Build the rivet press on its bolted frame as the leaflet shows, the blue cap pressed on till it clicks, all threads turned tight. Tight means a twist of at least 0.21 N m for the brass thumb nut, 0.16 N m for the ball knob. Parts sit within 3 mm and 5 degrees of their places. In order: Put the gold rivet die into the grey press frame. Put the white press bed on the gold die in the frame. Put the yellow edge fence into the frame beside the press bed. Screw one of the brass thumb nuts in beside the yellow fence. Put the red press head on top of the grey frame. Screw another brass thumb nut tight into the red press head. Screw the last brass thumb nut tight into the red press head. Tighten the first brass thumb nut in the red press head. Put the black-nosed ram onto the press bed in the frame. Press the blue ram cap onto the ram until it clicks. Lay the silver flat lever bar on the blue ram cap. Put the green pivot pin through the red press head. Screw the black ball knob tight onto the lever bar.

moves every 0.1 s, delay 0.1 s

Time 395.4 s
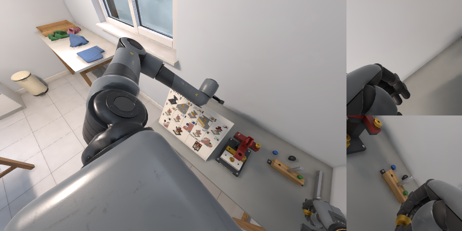C556 R629650234522596486553501585010t517536622i525562624m506562624r486543556e593561141 L549641376482598509450499414034t516479624i526428625m506427625r487460567e462555350 E550555

R499549499500493500500
R500544500500494500500
R499539500500495500500
R499531500501496500500
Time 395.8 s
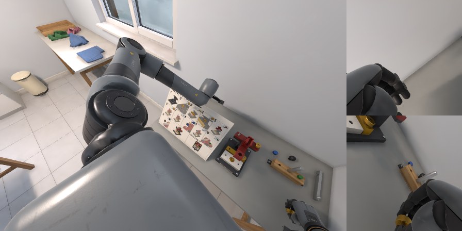C556 R629672234523597488543501590010t517536622i525562624m506562624r486543556e591576144 L549641375482598509449499414034t516479624i526428625m506427625r487460567e462555350 E550555

R500523500
R500516500
R500510500
R500507500
